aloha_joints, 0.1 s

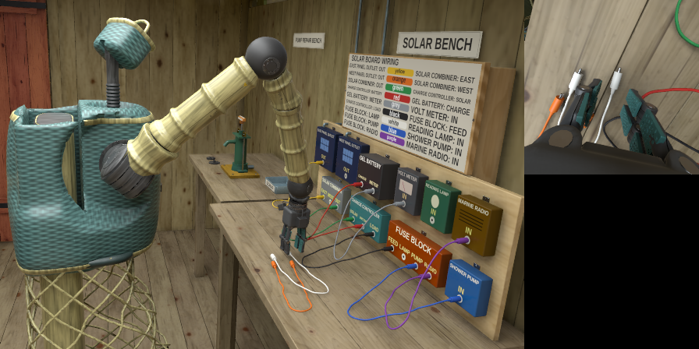R joints 139 18 10 120 142 25 116, 625 -220 45, -1 10 -100, 100 8 0, 44. Torso joints 653. Base. Camera -95 -1675 726, 36 90 -26, 93 -36 5
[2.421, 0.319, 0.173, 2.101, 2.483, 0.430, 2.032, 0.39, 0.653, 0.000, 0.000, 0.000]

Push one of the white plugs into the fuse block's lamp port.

[2.390, 0.306, 0.167, 2.097, 2.474, 0.398, 2.041, 0.21, 0.653, 0.000, 0.000, 0.000]
